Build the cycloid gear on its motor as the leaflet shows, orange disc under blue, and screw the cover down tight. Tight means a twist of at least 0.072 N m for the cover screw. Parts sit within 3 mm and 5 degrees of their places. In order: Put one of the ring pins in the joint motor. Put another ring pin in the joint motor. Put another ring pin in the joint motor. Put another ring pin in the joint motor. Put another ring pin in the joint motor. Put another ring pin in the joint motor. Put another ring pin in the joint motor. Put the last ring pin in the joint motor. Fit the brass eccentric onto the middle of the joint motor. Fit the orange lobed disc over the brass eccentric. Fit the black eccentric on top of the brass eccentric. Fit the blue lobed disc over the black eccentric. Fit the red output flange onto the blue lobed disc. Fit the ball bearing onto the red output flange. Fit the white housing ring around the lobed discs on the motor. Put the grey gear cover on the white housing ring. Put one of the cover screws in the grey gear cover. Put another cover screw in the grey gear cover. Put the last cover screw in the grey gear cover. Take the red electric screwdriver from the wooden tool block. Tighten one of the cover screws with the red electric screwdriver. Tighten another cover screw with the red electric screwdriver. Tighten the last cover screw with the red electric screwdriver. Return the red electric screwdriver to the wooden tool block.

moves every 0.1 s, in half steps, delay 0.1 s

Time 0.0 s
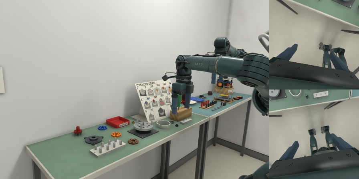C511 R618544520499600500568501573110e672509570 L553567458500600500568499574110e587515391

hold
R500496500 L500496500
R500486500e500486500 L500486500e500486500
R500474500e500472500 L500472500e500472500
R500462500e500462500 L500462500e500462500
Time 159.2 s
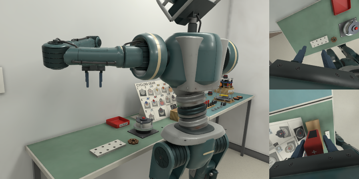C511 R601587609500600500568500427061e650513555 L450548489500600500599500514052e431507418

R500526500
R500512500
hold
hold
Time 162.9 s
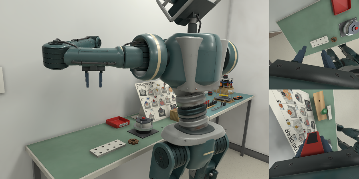C511 R554545593501600500566500425042e623500566 L449548489500600500599500514052e431508418

R429516424
R429518424
R428516422498502501500
R429516424
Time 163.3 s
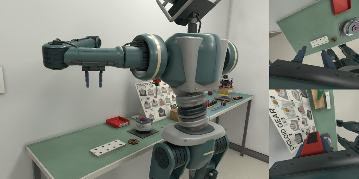C511 R538549577501600500566500425042e612501568 L449548489500600500599500514052e431508418

R429516424e432498498
R429518424501500502500
R429516424
R429518424500502500500
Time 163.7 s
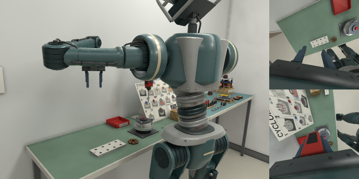C511 R523553560500600500565500424042e597501568 L449548489500600500599500514052e431508418

R432524427
R446538444
R467550465
R486546483
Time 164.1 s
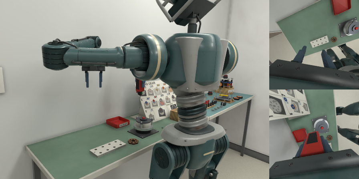C511 R508560544501600500564500424042e579506564 L449548489500600500599500514052e431508418

R497532497
R500516500
R500504500
hold
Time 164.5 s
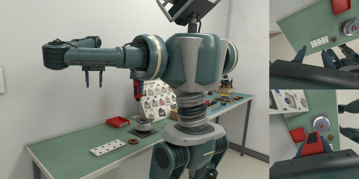C511 R507567543500600500564500423042e579508564 L449548489500600500599500514052e431508418

hold
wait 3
R500506497
R499516496
R500518497
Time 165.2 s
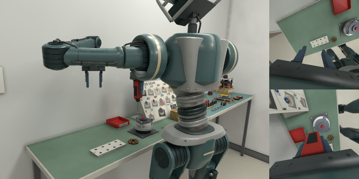C511 R506568543500600500564500424042e579508564 L449548489500600500599500514052e431508418

R500516500
R500514500
R500512500
R500512500
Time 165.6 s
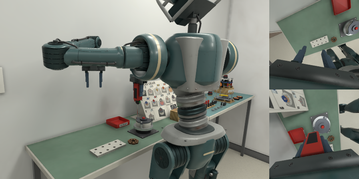C511 R506571543500600500564500424042e578510563 L450548489500600500599500514052e431508418

hold
hold
R500514500
hold
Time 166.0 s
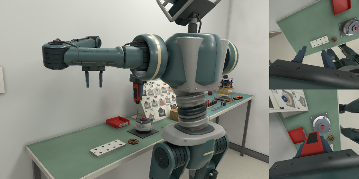C511 R506571543500600500564500424042e578510563 L450548489500600500599500514052e431508418

hold
R501514502
hold
hold
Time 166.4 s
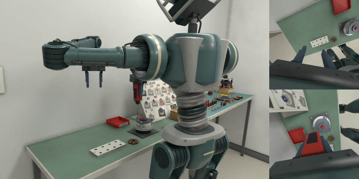C511 R506571543500600500565500424042e578510563 L450548489500600500599500514052e431508418

R500514500
hold
hold
R501514502
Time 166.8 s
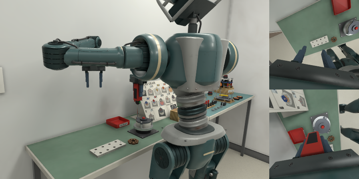C511 R506571542501600500564500424042e578511563 L450548489500600500599500514052e431508418

hold
hold
R500514500
hold
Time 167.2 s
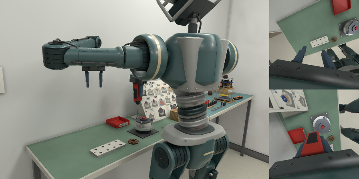C511 R506571543500600500564500424042e578511563 L450548489500600500599500514052e431508418

hold
R501514502
hold
hold
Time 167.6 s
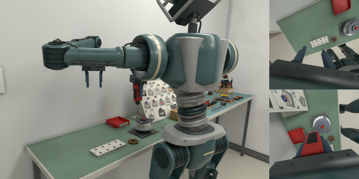C511 R506572543500600500564500424042e578511563 L450548489500600500599500514052e431508418

R500514500
hold
R500514500
hold
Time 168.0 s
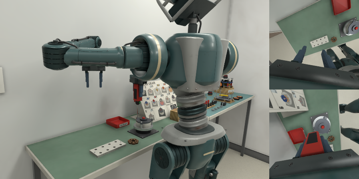C511 R506572543501600500564500424042e578511563 L450548489500600500599500514052e431508418

hold
hold
hold
hold
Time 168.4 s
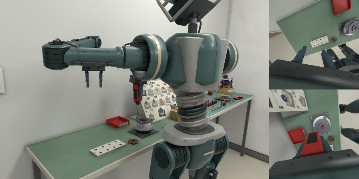C511 R506572542501600500565500424042e578511563 L450548489500600500599500514052e431508418

R501514502
hold
hold
hold
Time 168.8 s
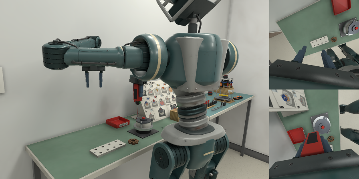C511 R506572543500600500566500425042e578511563 L450548489500600500599500514052e431508418

hold
hold
R500506500
R500498500
R500494500500502500500
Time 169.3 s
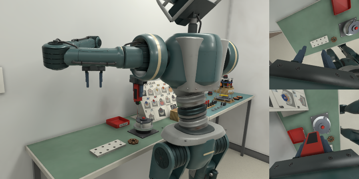C511 R506572543500600500566500425042e578511563 L450548489500600500599500514052e431508418

R500486500500500500500
R502470499
R502452493
R508456467
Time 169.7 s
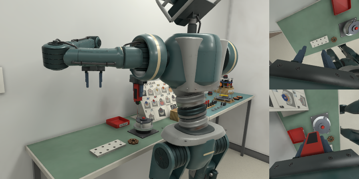C511 R506570543500600500566500425042e579510563 L449548489500600500599500514052e431508418

R514474437500502500500
R517486422
R517494419500502500500
R515506432
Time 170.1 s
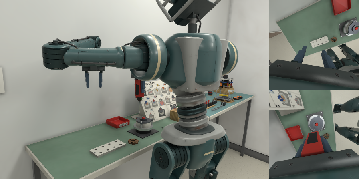C511 R509563531500600500565500424042e577506563 L449548489500600500599500514052e431508418

R511514451
R507520475
R503520492
R502512499
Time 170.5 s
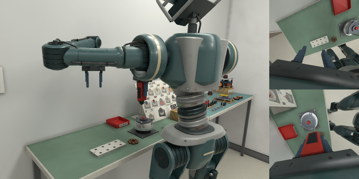C511 R511566520500600500565500424042e574508562 L449548489500600500599500514052e431508418

hold
hold
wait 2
R500506500
R499514498
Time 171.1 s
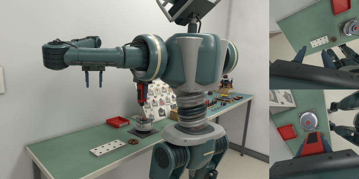C511 R511568520500600500565500424042e574509562 L449548489500600500599500514052e431508418

R500516497
R502514499
R500512500
R500514500
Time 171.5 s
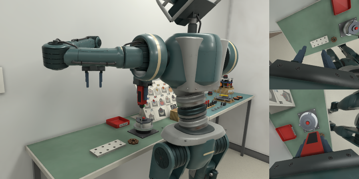C511 R511571520500600500565500424042e574510561 L450548489500600500599500514052e431508418

R500516500
hold
hold
hold
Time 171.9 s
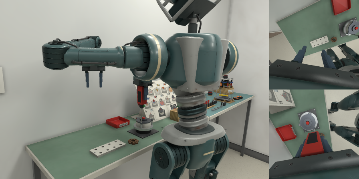C511 R511571520500600501565500424042e574510561 L450548489500600500599500514052e431508418

R500516500
hold
R500516500498502501500
hold
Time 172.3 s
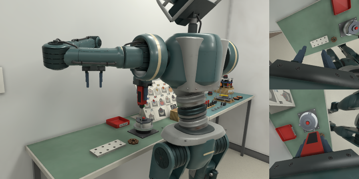C511 R511571520500600501565500424042e573510561 L450548489500600500599500514052e431508418

R500516500
R500516500
hold
R500516500
